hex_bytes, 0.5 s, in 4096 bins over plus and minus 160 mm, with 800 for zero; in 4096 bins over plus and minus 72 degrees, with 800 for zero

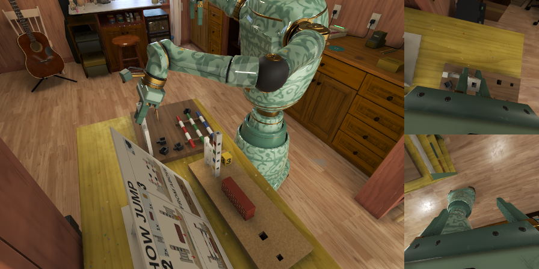R -31 273 1147, 0 100 0, -32 0 95, 110. L -203 420 570, -45 88 -18, -37 0 93, 16. Base. Camera 559, 0 65 76, 100 1 0

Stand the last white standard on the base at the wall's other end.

8008008008008008000009327DB59C800800800FD2800800800
